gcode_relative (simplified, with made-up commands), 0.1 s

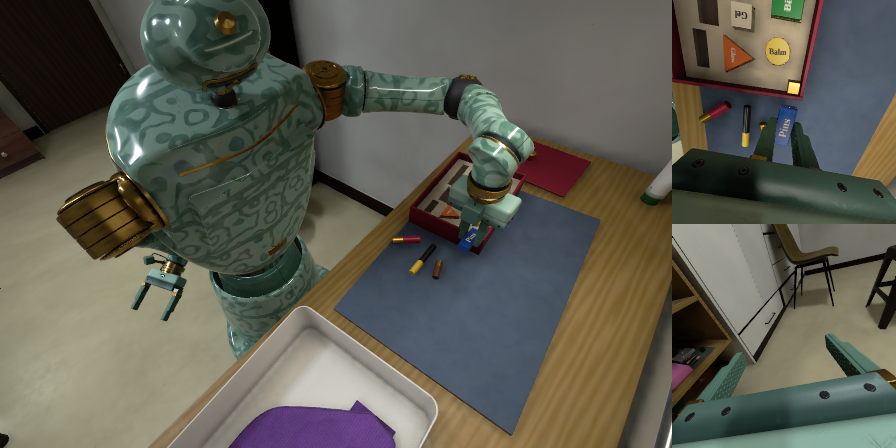R -132 -324 497, 36 -89 -28, -93 -36 -4, 110. L 537 226 828, 1 -1 -100, 100 -3 1, 21. Base. Camera 657 -242 1367, -50 45 -74, 74 67 -9

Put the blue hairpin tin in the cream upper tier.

T2 G91 G1 X-11.2 Y19.1 Z2.1 A0.4 B0.3 C1.0 S15.0
